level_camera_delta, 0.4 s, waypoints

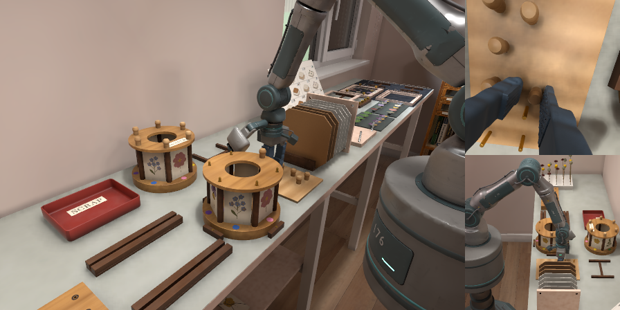R 125 470 871, 1 100 0, -74 0 -67, 29. Base. Camera 496, 1 43 90, 100 -2 0

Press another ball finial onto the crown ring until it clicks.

R499500500500500501471 B500500500
